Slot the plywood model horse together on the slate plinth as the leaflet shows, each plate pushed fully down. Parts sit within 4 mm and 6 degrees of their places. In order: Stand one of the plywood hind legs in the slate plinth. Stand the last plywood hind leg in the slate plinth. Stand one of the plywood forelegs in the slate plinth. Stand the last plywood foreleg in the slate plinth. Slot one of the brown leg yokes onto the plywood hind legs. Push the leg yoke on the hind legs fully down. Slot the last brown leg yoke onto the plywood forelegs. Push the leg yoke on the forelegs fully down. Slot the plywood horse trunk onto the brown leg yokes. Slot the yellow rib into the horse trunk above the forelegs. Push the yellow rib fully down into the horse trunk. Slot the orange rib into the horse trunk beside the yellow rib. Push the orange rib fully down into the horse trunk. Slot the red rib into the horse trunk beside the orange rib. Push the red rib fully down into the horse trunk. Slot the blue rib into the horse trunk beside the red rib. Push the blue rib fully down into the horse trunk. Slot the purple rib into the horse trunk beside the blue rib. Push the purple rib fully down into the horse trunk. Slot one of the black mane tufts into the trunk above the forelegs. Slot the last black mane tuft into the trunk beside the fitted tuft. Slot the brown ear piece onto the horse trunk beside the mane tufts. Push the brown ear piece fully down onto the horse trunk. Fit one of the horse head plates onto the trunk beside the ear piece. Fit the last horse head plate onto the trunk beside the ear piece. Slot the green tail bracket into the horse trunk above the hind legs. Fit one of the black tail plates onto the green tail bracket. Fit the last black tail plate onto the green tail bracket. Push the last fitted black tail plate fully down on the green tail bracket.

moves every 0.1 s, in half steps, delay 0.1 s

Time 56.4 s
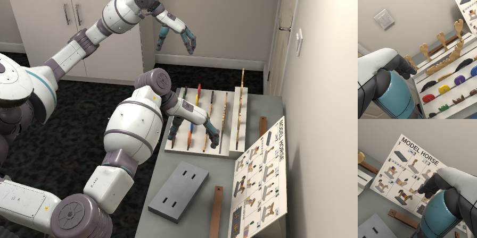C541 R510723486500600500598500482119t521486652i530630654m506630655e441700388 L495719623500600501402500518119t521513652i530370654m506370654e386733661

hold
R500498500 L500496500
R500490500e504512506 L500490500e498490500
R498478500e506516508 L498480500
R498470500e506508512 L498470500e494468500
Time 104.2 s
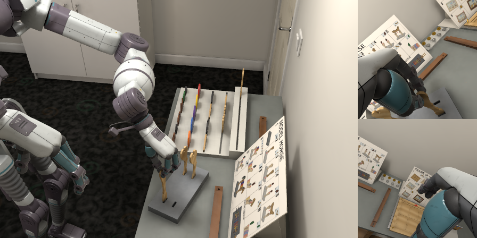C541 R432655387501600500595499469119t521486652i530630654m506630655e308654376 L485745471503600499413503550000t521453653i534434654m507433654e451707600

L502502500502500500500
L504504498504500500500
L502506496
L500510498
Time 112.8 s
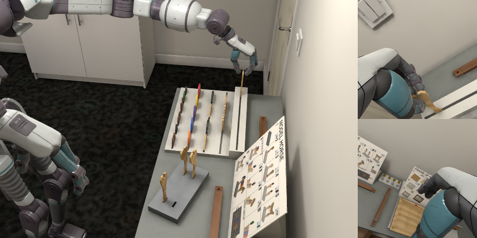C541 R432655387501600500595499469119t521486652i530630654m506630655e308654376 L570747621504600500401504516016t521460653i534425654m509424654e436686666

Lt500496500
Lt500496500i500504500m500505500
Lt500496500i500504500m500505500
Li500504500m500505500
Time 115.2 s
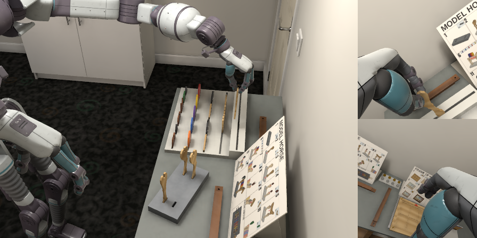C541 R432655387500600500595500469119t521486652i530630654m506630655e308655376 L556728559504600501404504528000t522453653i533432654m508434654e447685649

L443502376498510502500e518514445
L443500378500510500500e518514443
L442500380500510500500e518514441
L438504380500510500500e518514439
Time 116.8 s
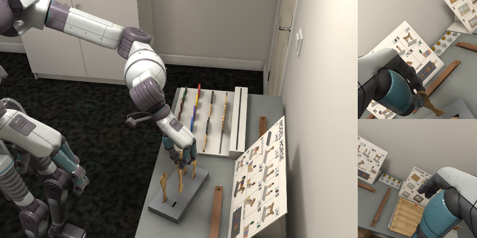C541 R432655387500600500595499469119t521486652i530630654m506630655e308654376 L498737470504600499413504549000t521453653i533432654m508434654e455699598

L481548485e488524490
L498530500
hold
L502500500
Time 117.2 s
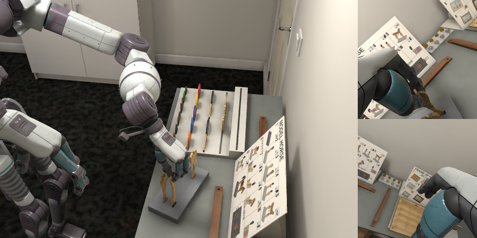C541 R432655387501600500595499469119t521486652i530630654m506630655e308654376 L494745466504600500413503549000t521453653i533432654m508434654e452704594

hold
L500502500498502500500
L500500498498506500500
L500502500498510500500
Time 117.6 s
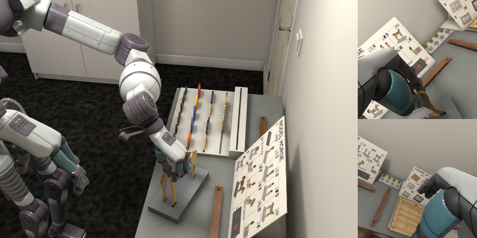C541 R432655387501600500595499469119t521486652i530630654m506630655e308654376 L494746466504600499413504550000t521453653i533432654m508434654e452704594

L502506500
L500510500
L500512500
L500512500
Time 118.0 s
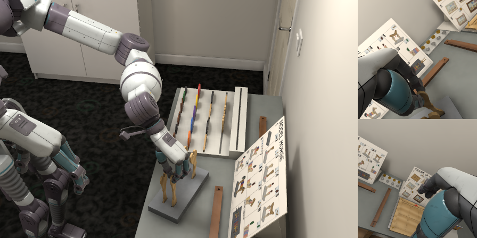C541 R432655387501600500595499469119t521486652i530630654m506630655e308654376 L494747466503600498415504553000t521453653i533432654m508434654e452705595

L500512500
L500512500
L500512500
L500514500
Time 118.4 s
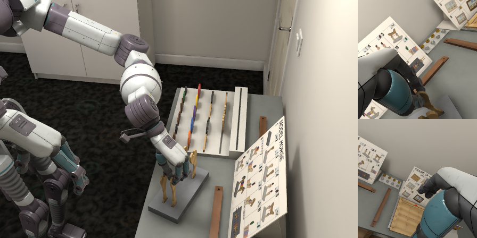C541 R432655387501600500595499469119t521486652i530630654m506630655e308654376 L494749466504600498415504553000t521453653i533432654m508434654e451706595

L500514500
L500512500
L500510500t501473488
L500508500
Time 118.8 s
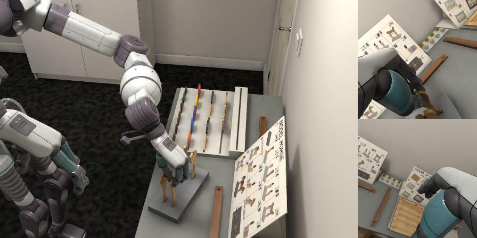C541 R432655387501600500595499469119t521486652i530630654m506630655e308654376 L494752466503600498415504553000t521453653i533432654m508434654e451707596

L500508500
L502506500
hold
L500506502
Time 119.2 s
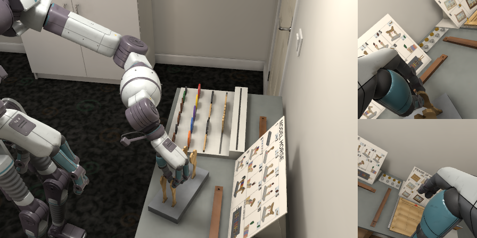C541 R432655387501600500595499469119t521486652i530630654m506630655e308654376 L494753466504600498415504553000t521453652i533433654m508434654e450708595

hold
hold
L502500500
hold
hold
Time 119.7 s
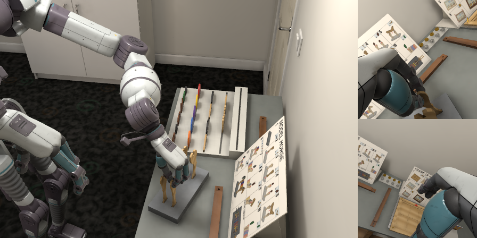C541 R432655387500600500595499469119t521486652i530630654m506630655e308654376 L494753466503600498415504553000t521453652i533433654m508434654e450708596

L500502500
hold
Lt501482494i499509497m500509496
Lt500496499i500502499m500502499
Lt500501500i500499500m500499500
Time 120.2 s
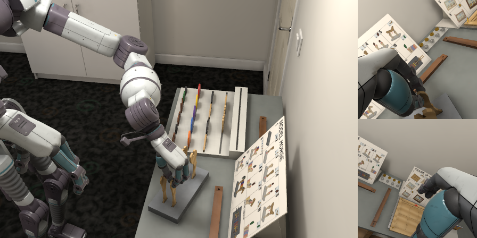C541 R432655387501600500595499469119t521486652i530630654m506630655e308654376 L494753466504600498415504553000t521453653i533433654m508434654e450708596

hold
Li499499500m500499500
Lt500500499
Lt500503500i500496500m499497500
Lt500505500i501494500m500493500
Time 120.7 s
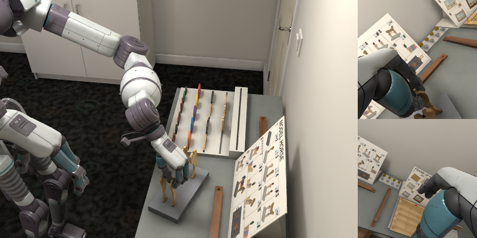C541 R432655387501600500595499469119t521486652i530630654m506630655e308654376 L494753466503600498415504553004t521456653i532430654m508432654e450708596

Lt500505500m501493500
Lt500502500
L500496500
L500482500
